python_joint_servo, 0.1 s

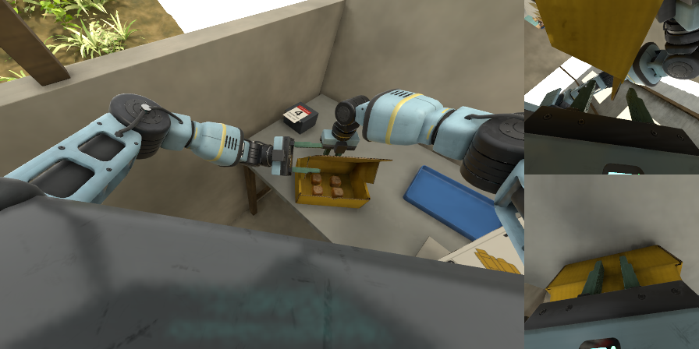R joints 104 18 -114 59 102 -69 35, 590 -174 72, -4 -1 -100, 7 -100 1, 30. L joints 98 12 -129 73 55 71 170, 454 -84 223, -19 -92 33, 79 6 61, 56. Torso joints 480. Base. Camera 131 12 590, 55 9 -83, 16 -99 0
right.servo_j([1.807, 0.317, -1.995, 1.029, 1.789, -1.211, 0.602])
right.gripper.move(0.030)
left.servo_j([1.710, 0.207, -2.258, 1.268, 0.960, 1.245, 2.970])
left.gripper.move(0.056)
torso.move(0.480)
base.move(0.000, 0.000, 0.000)

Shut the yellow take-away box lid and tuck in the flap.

right.gripper.move(0.070)
left.servo_j([1.711, 0.203, -2.260, 1.258, 0.950, 1.253, 2.975])
left.gripper.move(0.016)
